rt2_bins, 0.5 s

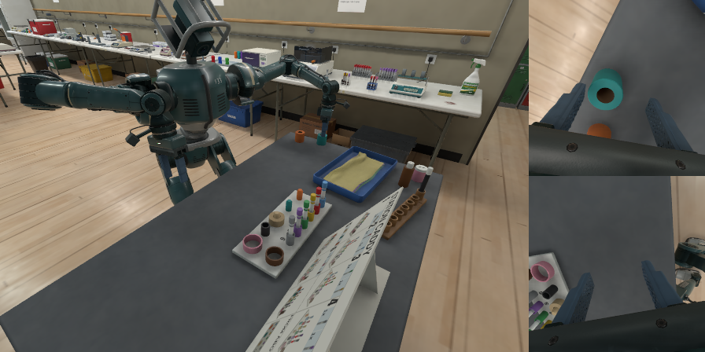R 428 -243 913, 18 0 -98, -92 -35 -17, 60. L 276 540 813, 1 0 -100, 60 -80 0, 75. Base. Camera 1098 -404 1333, -68 49 -55, 57 82 1

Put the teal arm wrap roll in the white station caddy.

0 128 128 128 128 128 128 116 117 132 128 128 128 128 80 128 128 128
